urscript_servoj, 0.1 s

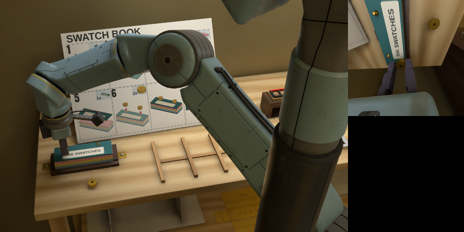R joints -29 53 29 71 -46 72 -59, 517 438 76, 0 0 -100, -99 -15 0, 20. Torso joints 426. Base. Camera -272 338 763, 77 -17 -62, -22 -98 0
servoj([-0.5105, 0.9314, 0.4985, 1.2459, -0.8030, 1.2619, -1.0221])
rq_move(182)
set_torso([0.426])
set_base([0.000, 0.000, 0.0000])

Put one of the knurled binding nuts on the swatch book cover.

servoj([-0.4694, 0.9643, 0.5611, 1.2033, -0.8762, 1.3077, -1.4434])
rq_move(217)
